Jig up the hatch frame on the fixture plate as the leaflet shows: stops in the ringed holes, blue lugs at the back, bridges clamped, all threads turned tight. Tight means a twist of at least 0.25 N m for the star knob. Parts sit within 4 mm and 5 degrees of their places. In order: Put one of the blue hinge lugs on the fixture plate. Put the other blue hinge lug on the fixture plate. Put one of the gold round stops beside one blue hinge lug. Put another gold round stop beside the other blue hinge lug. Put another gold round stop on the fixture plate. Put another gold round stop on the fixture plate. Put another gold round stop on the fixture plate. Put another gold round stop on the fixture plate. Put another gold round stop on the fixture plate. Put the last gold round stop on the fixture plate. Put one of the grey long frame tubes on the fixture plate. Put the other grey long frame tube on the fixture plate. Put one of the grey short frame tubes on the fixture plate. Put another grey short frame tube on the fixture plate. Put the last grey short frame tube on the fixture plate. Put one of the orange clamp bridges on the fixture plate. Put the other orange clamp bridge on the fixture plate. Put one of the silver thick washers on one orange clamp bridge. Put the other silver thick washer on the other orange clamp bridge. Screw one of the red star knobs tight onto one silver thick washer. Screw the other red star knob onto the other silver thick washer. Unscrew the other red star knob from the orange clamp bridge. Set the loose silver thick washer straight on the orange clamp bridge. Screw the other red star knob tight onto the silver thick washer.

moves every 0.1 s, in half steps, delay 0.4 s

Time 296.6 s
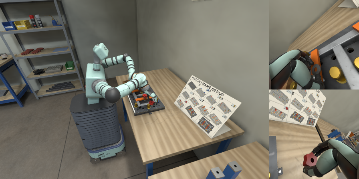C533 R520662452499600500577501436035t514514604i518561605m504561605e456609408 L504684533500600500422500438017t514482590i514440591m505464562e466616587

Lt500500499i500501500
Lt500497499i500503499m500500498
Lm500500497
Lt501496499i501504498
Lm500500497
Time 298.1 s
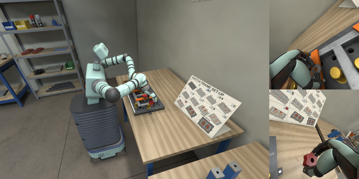C533 R520662452499600500577501436035t514514604i518561605m504561605e456609408 L504683533500600500422500438012t514479591i515445591m505463555e466616587

L485490502
Rt500515498 L479494503
L479496503
L483496503
hold
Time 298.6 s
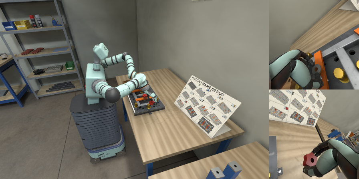C533 R520662452499600500577501436035t514514604i518561605m504561605e456609408 L502679533500600500422500438012t514479591i515445591m505462554e465612587

hold
hold
L497500502494500497500
L497502502487500493500
L497502502489500493500
L497502502493500495500
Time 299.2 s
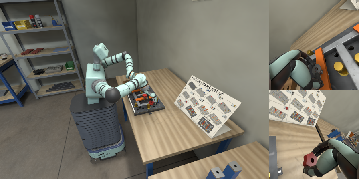C533 R520662452499600500577501436035t513514605i518561605m504561605e456609408 L499679533500600500422500438012t514479591i515445591m505462554e464611588

L497502502
hold
L498500501
L498502501
L497504502
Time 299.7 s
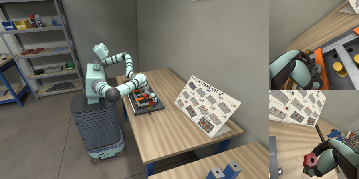C533 R520662452499600500577501436035t513514605i518561605m504561605e456609408 L499680533504600492422499438012t514479591i515445591m505462554e464612591

L497504502
hold
hold
hold
L498498501
